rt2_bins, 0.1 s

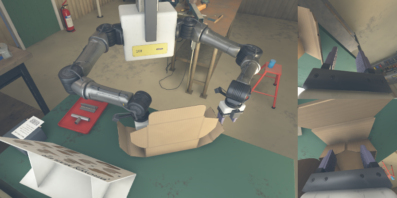R 583 -132 922, 0 0 -100, -100 -2 0, 67. L 581 266 916, 0 0 -100, -1 100 0, 52. Base. Camera 1081 -188 1605, -71 13 -70, 18 98 -1

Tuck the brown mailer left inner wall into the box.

0 128 128 128 128 128 128 75 128 119 128 128 128 128 115 128 128 128
